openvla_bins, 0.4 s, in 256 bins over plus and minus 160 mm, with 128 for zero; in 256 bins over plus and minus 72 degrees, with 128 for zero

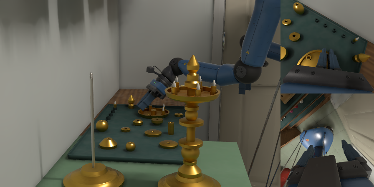R 495 -18 1834, 0 98 22, 49 -19 85, 94. L 5 52 1607, -68 74 -5, -30 -21 93, 11. Base. Camera 1230, 0 -98 -22

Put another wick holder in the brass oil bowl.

128 128 128 128 128 128 255 128 128 128 128 128 128 69 128 128 128
